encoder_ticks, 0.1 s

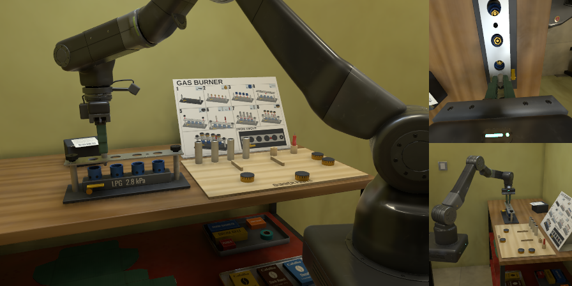R joints -65 55 49 0 76 140, 404 571 119, 0 0 -100, -97 -25 0, 12. Torso joints 435. Base. Camera -409 337 325, 97 -6 -24, -6 -100 -1
1314,2677,2607,2049,2907,3641,12,435,0,0,2048

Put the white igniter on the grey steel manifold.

1313,2680,2607,2049,2905,3642,0,435,0,0,2048
